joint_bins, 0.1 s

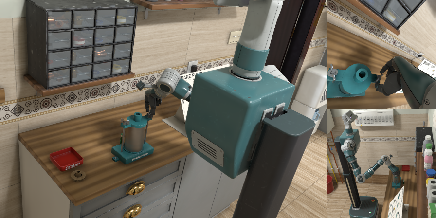R joints 25 31 -30 113 9 -96 54, 538 -176 1037, 1 -1 -100, 93 -38 1, 19, tips 15 24 124, 15 70 125, 6 44 72, -10 40 63, -21 39 58. Torso joints 868. Base. Camera -349 691 1721, 60 -65 -47, -66 -73 15

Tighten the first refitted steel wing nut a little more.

134 127 129 132 134 121 123 42 128 129 128 128 127 128 128 128 128 128 128 128 128 128 128 128 128 128 128
